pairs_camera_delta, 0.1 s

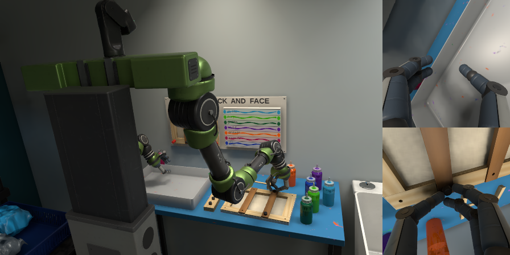R 416 301 1440, -3 81 58, -86 -32 41, 4, tips 0 -11 142, 12 19 148, -12 1 142. L -137 223 1705, 58 39 72, 19 79 -59, 46, tips 0 32 145, 12 -31 147, -12 -31 147. Base. Camera 805, -10 -95 -30

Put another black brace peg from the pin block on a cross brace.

R: position x=-9 y=-14 z=-2 rotation rx=-3.7 ry=-2.7 rz=-2.9 grip=+36 thumb thumb_x=+0 thumb_y=-20 thumb_z=+3 index index_x=+0 index_y=+14 index_z=-1 middle middle_x=+0 middle_y=+27 middle_z=+4 | L: position x=+0 y=+0 z=+0 rotation rx=+0.0 ry=+0.0 rz=-0.1 grip=+1 thumb thumb_x=+0 thumb_y=+0 thumb_z=+0 index index_x=+0 index_y=+0 index_z=-1 middle middle_x=+0 middle_y=+0 middle_z=-1 | base forward=+0 left=+0 turn_left=+0.0
